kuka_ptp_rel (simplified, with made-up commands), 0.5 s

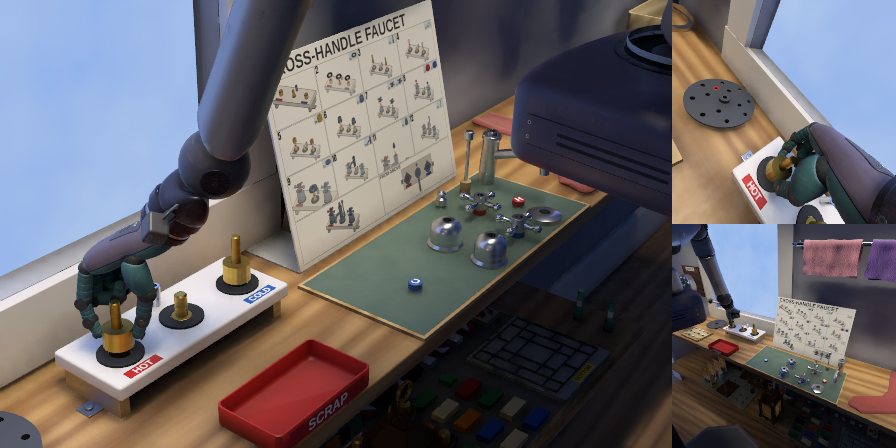R joints -42 77 -5 82 -12 -18 23, 499 382 86, -5 8 -100, 83 56 1, 17, tips 9 24 124, 20 68 126, 6 44 69, -10 42 62, -22 40 55. Torso joints 870. Base. Camera -370 872 734, 64 -61 -47, -69 -73 1

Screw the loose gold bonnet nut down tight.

GRIP(24.1)
SET_thumb({thumb_x 0.4, thumb_y -15.2, thumb_z 3.0})
SET_index({index_x -3.4, index_y 14.0, index_z 2.6})
